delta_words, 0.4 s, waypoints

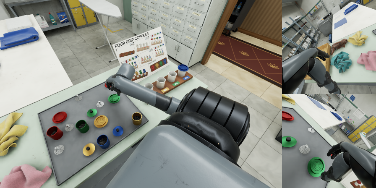R -161 574 504, -2 100 1, -74 -2 68, 57, tips 17 10 124, 27 84 125, 6 84 124, -13 40 67. L -586 296 -209, 1 100 0, 89 0 -46, 96, tips 17 13 122, 29 -106 123, 6 -107 125, -18 -107 121. Base. Head -52 50. Camera 660, 0 77 64, 100 0 0

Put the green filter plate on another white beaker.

R left 14 down 16 near 7 ccw 1 close 1t500500500i500500500m500501500r500500500 L right 1 B500500500
